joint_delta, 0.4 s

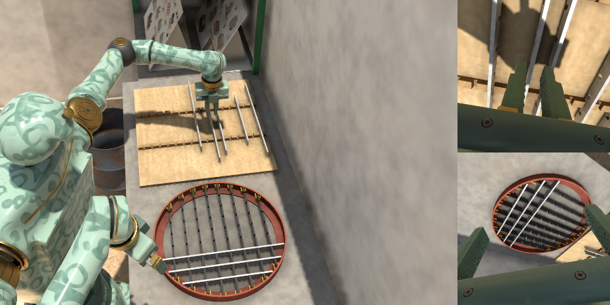R joints 131 47 -84 120 156 -106 49, 369 -129 311, 10 26 -96, -89 45 3, 110. L joints 59 93 -54 93 125 -105 -37, 379 582 84, 0 -1 -100, 94 34 0, 17. Torso joints 300. Base. Camera 612 -595 1176, -9 67 -74, 98 17 3

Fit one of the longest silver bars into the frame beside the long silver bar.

L487499485493478538482500 B500500500
